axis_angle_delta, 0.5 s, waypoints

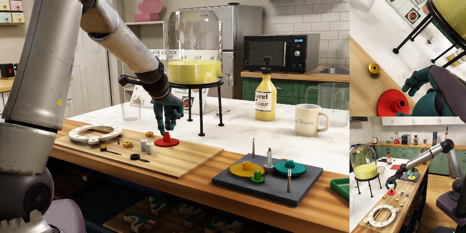R 416 460 58, 3 4 -100, 62 79 5, 36, tips 15 22 124, 24 72 125, 6 72 125, -10 40 66, -21 39 59. Base. Camera 187 -543 359, 24 94 -25, 97 -26 -3

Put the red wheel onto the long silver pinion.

position: 0.0 -0.1 -2.7; rotation: 0.22 -0.75 -0.62 0.1; gripper: 3.6; thumb: -0.1 0.0 0.0; index: 0.0 0.1 0.0; middle: 0.0 0.0 0.0; ring: 0.0 0.0 0.0; little: 0.0 0.0 0.0
base: 0.0 0.0 0.0
